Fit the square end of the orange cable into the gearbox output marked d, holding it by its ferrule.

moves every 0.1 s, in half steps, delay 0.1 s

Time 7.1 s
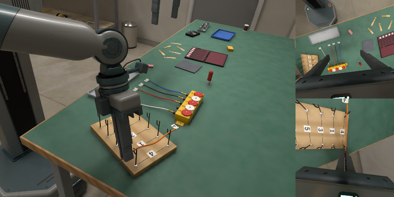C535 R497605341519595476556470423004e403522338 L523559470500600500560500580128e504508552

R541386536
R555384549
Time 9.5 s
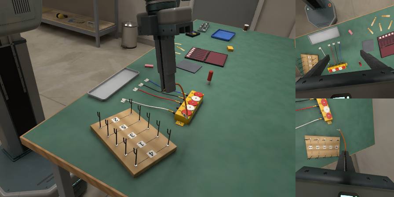C535 R519569359518595476556470423004e421506362 L523559470500600500560500580128e504508551

hold
hold
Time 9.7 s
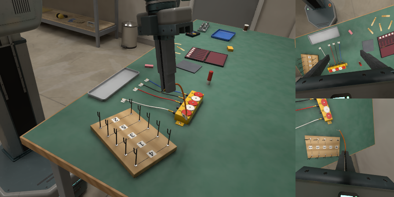C535 R519569359518595476556470423004e421506362 L523559470500600500560500580128e504508551

hold
hold
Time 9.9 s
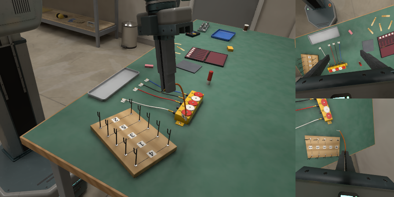C535 R519569359518595476556470423004e421506362 L523559470500600500560500580128e504508551

hold
hold
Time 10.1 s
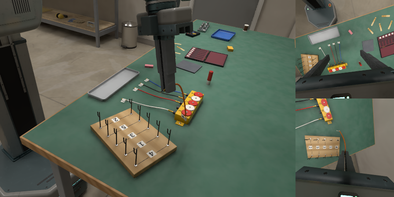C535 R519569359518595476556470423004e421506362 L523559470500600500560500580128e504508551

hold
hold
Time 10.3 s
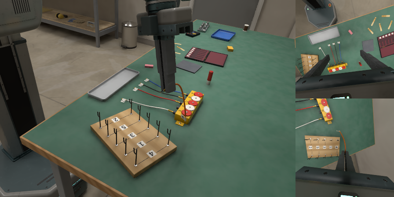C535 R519569359518595476556470423004e421506362 L523559470500600500560500580128e504508551

hold
hold
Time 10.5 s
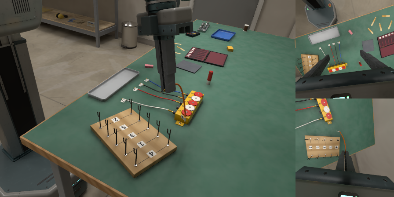C535 R519569359518595476556470423004e421506362 L523559470500600500560500580128e504508551

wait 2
R497498502502498499500
R496500512499488498500
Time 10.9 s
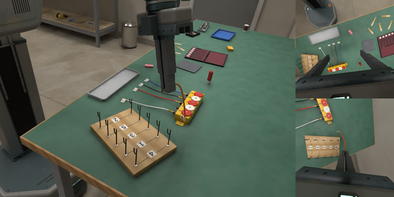C535 R519569359518595476556470423004e421506362 L523559470500600500560500580128e504508551

R495502526498476497500
R493504542496464498500
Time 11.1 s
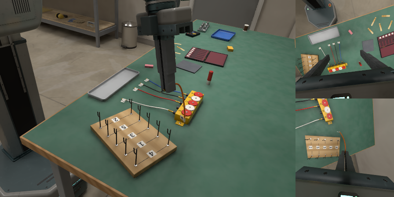C535 R519570360520595476559469425004e421506361 L523559470500600500560500580128e504508551

R493504554496456498500
R492506561495450499500
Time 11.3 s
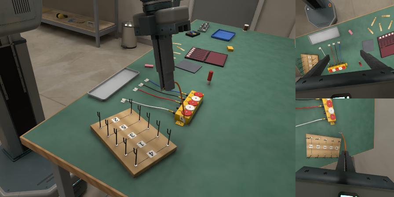C535 R518570364523595478566468433004e419506359 L523559470500600500560500580128e504508551

R492506563495448499500
R492506563495446499500
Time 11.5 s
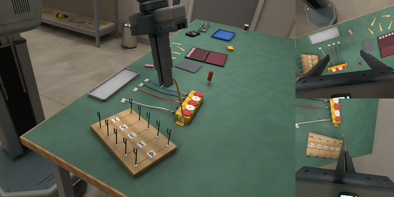C535 R518571369526594479575466443004e418506358 L523559470500600500560500580128e504508551

R492506563495446499500
R493506565493446497500e492502491
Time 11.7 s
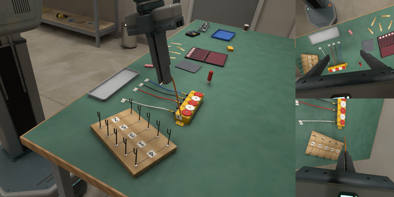C535 R518571374530594482582465455004e417506357 L523559470500600500560500580128e504508551

R493506565493446497500e496504493
R493506565495446496500e496504493
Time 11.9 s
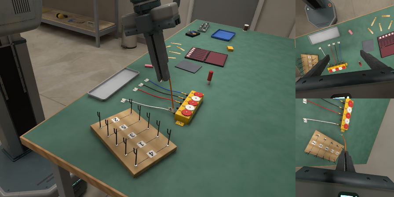C535 R517572378533593484587464468004e416506356 L523559470500600500560500580128e504508551

R491506566496446498500
R491508566496446498500
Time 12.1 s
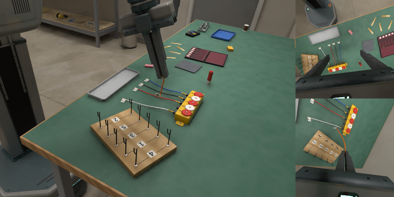C535 R517573383535593488591463481004e416506355 L523559470500600500560500580128e504508551

R491508566495446499500
R491508566495446499500
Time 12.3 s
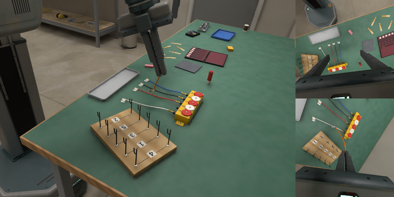C535 R517573388537592492592462494004e416506354 L523559470500600500560500580128e504508551

R491506566493446497500
R489506567493446497500
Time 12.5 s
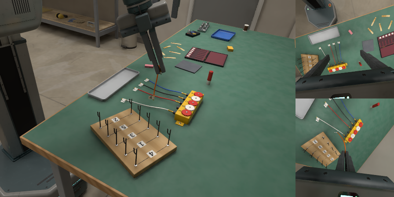C535 R516574394539592496592462508004e416507354 L523559470500600500560500580128e504508551

R488506566493446497500
R488506566495446499500
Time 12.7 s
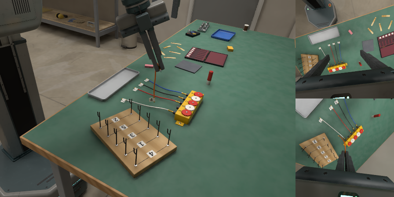C535 R516575399540592499590461522004e416508354 L523559470500600500560500580128e504508551

R488506566495446499500
R489506567496446498500
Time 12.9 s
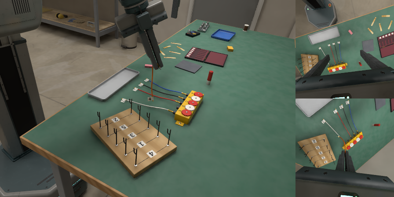C535 R515575404540592504585462535004e416509355 L523559470500600500560500580128e504508551

R489506567495446496500
R489508567493446497500
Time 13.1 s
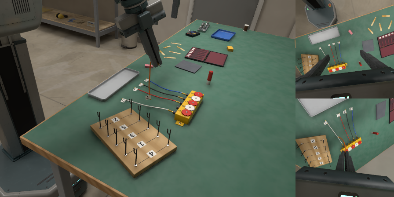C535 R514576409540591508579462548004e417510355 L523559470500600500560500580128e504508551

R488508566493446497500
R488506566493446497500
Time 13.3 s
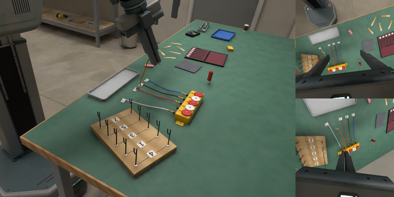C535 R514577414539591512571462559004e418512356 L523559470500600500560500580128e504508551

R488508566495448499500
R491518562495448499500
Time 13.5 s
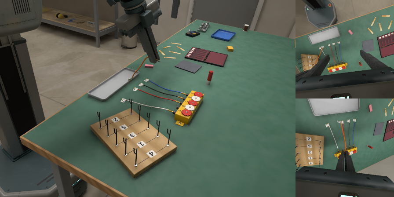C535 R513578419538591516562463569004e419513357 L523559470500600500560500580128e504508551

R498536555495452499500
R512570532496464498500
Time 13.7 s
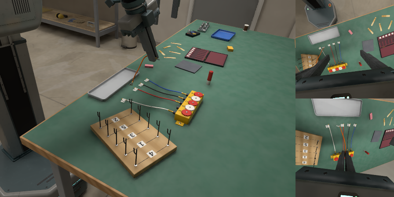C535 R513580423535592519552464577004e421515359 L523559470500600500560500580128e504508551

R527602507
R539628488
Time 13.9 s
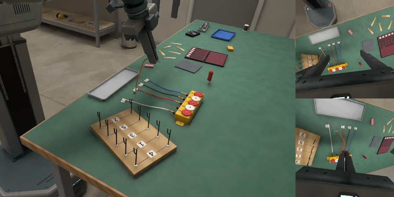C535 R514586425534592521545464582004e422520361 L523559470500600500560500580128e504508551

R546638475
R549640473
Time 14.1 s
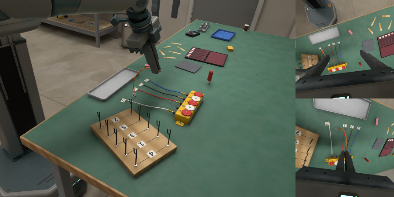C535 R518597424533592522544464582004e424527362 L523559470500600500560500580128e504508551

R552636471
R551620469
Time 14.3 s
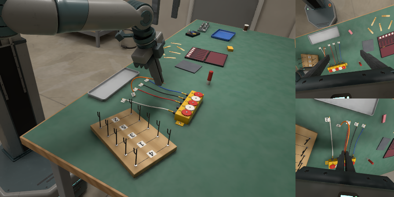C535 R522607422533592522544464582004e425535365 L523559470500600500560500580128e504508551

R548598471
R539568476
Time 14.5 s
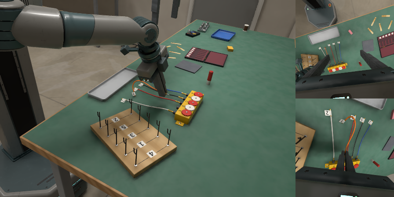C535 R526616419533592522544464582004e427541369 L523559470500600500560500580128e504508551

R529542482
R516520488
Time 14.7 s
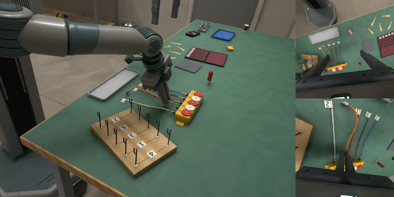C535 R529621418533592522544464582004e428544372 L523559470500600500560500580128e504508551

R508508493499500498500
hold
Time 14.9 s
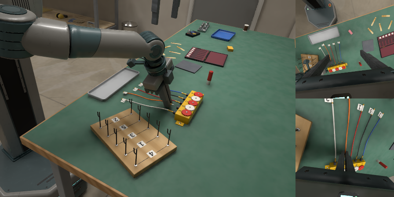C535 R530622417534592522544464582004e428545373 L523559470500600500560500580128e504508551

hold
hold
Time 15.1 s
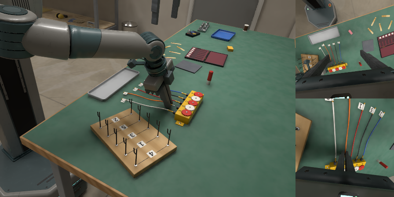C535 R530622417534592522544464582004e428545373 L523559470500600500560500580128e504508551

hold
hold
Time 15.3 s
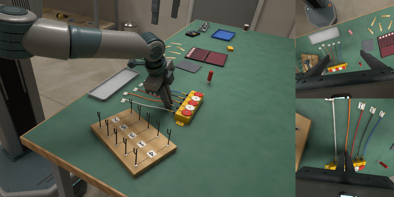C535 R531622417534592522544464582004e428545373 L523559470500600500560500580128e504508551

R496496500
hold
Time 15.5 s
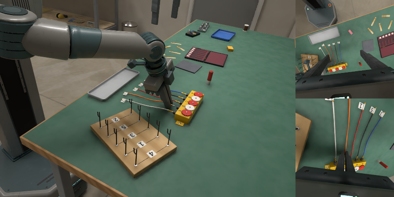C535 R531622417534592522544464582004e428545373 L523559470500600500560500580128e504508551

hold
hold
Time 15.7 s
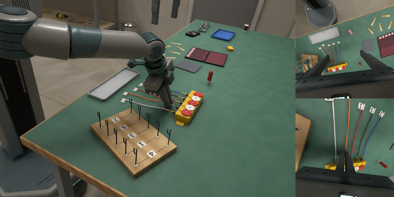C535 R530622417534591522544464582004e428545373 L523559470500600500560500580128e504508551

hold
hold
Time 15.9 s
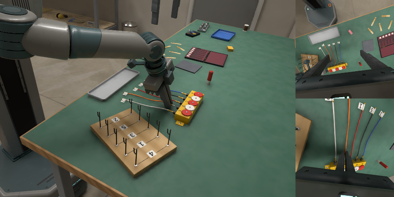C535 R530622417534591522544464582004e428545373 L523559470500600500560500580128e504508551

hold
hold
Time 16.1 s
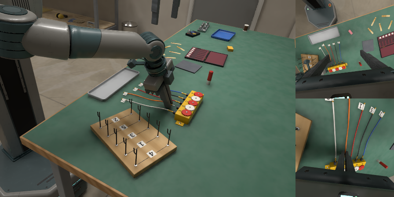C535 R530622417534591522544464582004e428545373 L523559470500600500560500580128e504508551

R497498499
R501498497
R505498492498500501500
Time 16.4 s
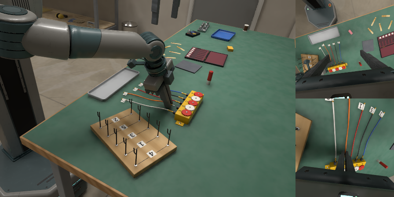C535 R530622417534592522544464582004e428545373 L523559470500600500560500580128e504508551

R506498491
R506498491
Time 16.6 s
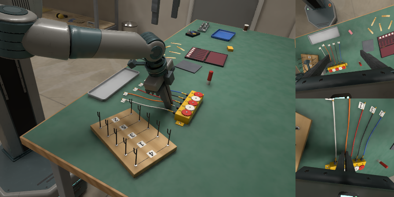C535 R531622417534592522544464582004e429545374 L523559470500600500560500580128e504508551

R506498494
R507498496499502498500
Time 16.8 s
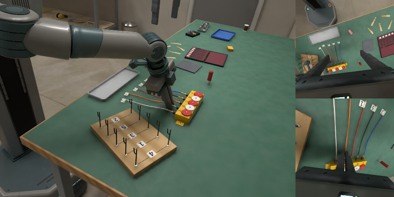C535 R532622416533592521544465583004e429545375 L523559470500600500560500580128e504508551

R507498496
R508498493
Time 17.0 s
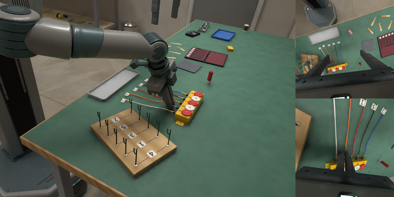C535 R532622416534592521544465582004e430545375 L523559470500600500560500580128e504508551

R509496492
R511496491
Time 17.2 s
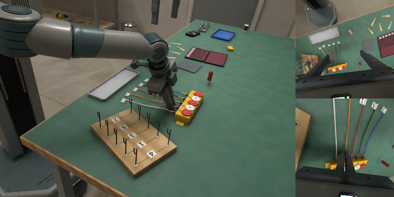C535 R533622415534592521545465582004e430545376 L523559470500600500560500580128e504508551

R511496491
R509496492
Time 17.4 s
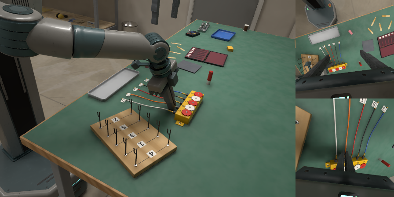C535 R534622415533592521545465582004e430546377 L523559470500600500560500580128e504508551

hold
hold
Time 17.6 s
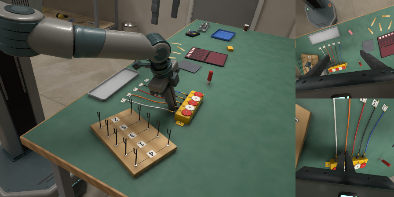C535 R535622414533592521545465582004e431546378 L523559470500600500560500580128e504508551

hold
R499496498
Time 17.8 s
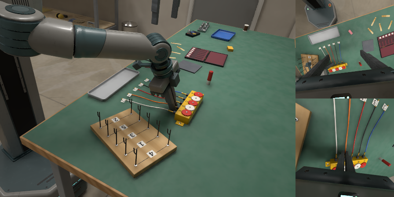C535 R535622414533592521545465582004e431546378 L523559470500600500560500580128e504508551

R497496499
hold
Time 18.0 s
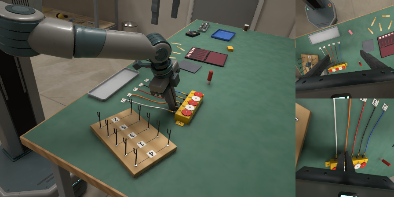C535 R535622414533592521545465582004e430546378 L523559470500600500560500580128e504508551

hold
hold
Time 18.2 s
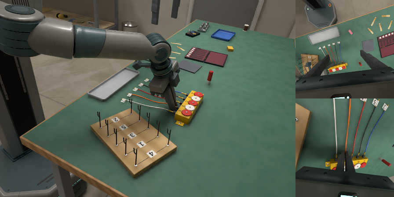C535 R535622414534592521545465582004e430546377 L523559470500600500560500580128e504508551

hold
hold
R497496499500500500510
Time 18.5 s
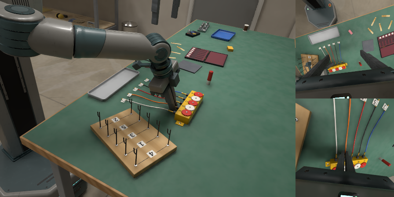C535 R535622414534592521545465582004e430546377 L523559470500600500560500580128e504508551

R497496499500500500509
hold
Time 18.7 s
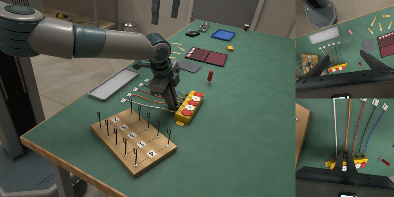C535 R535622414534592521545465582014e431545377 L523559470500600500560500580128e504508551

hold
R493494500
R489484497
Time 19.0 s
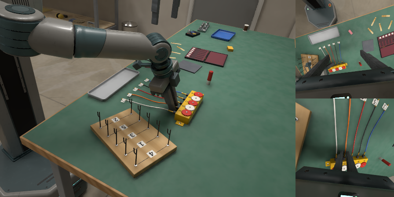C535 R535622414534592521545465582013e430545377 L523559470500600500560500580128e504508551

R482468494500500500506
R474450492
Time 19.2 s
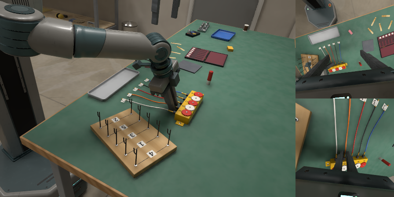C535 R534621414534592521545465582013e430544376 L523559470500600500560500580128e504508551

R463436492500500500511
R450424495
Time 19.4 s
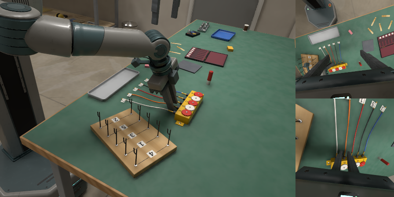C535 R533618414534592520545465582028e429542372 L523559470500600500560500580128e504508551

R441420496500500500508
R438420498e469442441
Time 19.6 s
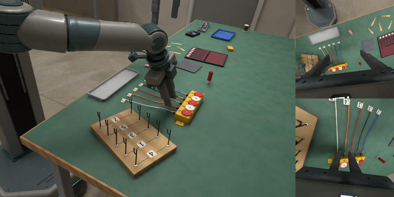C535 R529612413534592520545465582036e426537367 L523559470500600500560500580128e504508551

R443428499500500500504
R452440498
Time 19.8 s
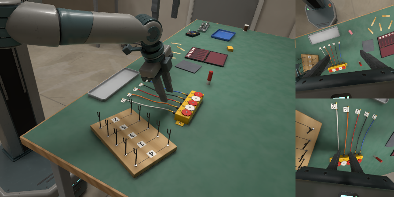C535 R525606413534592520545465582040e424533362 L523559470500600500560500580128e504508551

R465456500
hold
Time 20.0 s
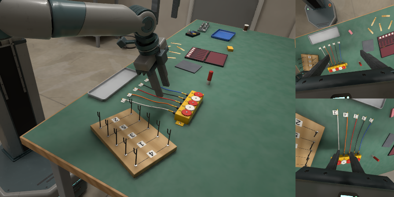C535 R521602413534592520545465582040e422530360 L523559470500600500560500580128e504507551

R488486500
hold
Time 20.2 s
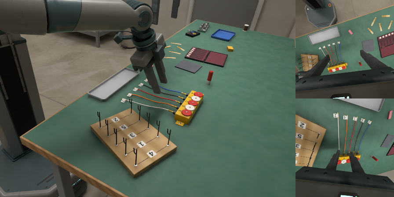C535 R520600413534592520545465582040e422529359 L523559470500600500560500580128e504507551

hold
hold
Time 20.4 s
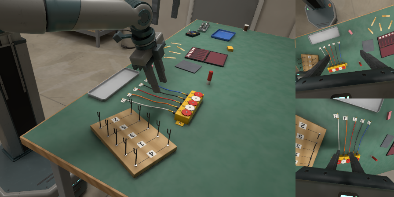C535 R520600413534592520545465582040e422529359 L523559470500600500560500580128e504507551

hold
hold
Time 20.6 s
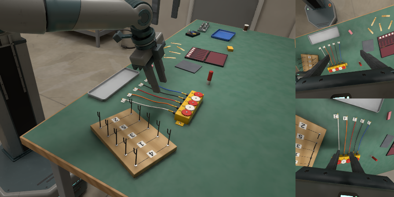C535 R520600413534592520545465582040e422529359 L523559470500600500560500580128e504507551

hold
hold
